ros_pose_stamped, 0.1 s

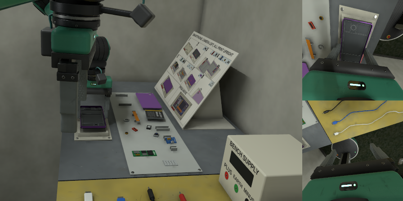R 437 -245 262, 0 0 -100, 0 -100 0, 110. L 426 249 38, 0 -1 -100, -99 -14 0, 75. Base. Camera 496 -703 451, 11 93 -35, 99 -8 10
right_pose: {position: {x: 0.4366, y: -0.2448, z: 0.2625}, orientation: {x: -1.000, y: 0.000, z: 0.001, w: 0.000}}
right_gripper: {position: 0.1100}
left_pose: {position: {x: 0.4259, y: 0.2494, z: 0.0377}, orientation: {x: 0.754, y: -0.657, z: 0.004, w: 0.001}}
left_gripper: {position: 0.0747}
base: {forward: 0.0000, left: 0.0000, turn_left: 0.000}

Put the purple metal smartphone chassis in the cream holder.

right_pose: {position: {x: 0.4366, y: -0.2446, z: 0.2625}, orientation: {x: -1.000, y: 0.000, z: 0.001, w: 0.001}}
left_pose: {position: {x: 0.4259, y: 0.2494, z: 0.0370}, orientation: {x: 0.752, y: -0.659, z: -0.001, w: 0.003}}
left_gripper: {position: 0.0702}
